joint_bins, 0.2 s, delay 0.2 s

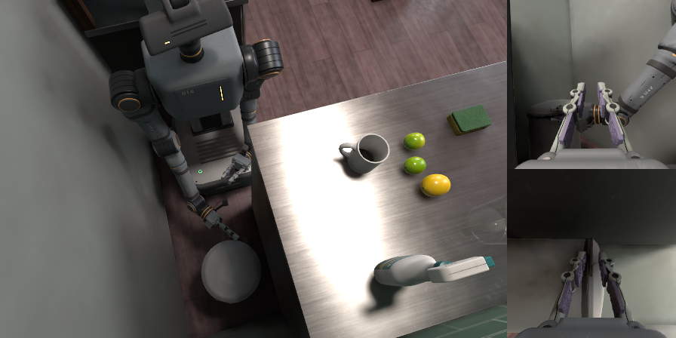R joints 6 -6 37 136 -53 -66, 511 -27 353, 82 57 0, 0 -1 100, 25. L joints -23 -7 56 134 -91 18, 274 8 442, 60 -64 47, -71 -70 -4, 21. Torso joints 380. Camera 664 8 1723, -30 9 -95, 27 96 0

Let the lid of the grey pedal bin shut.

107 135 155 125 128 138 159 128 128 127 128 128 128 147 128
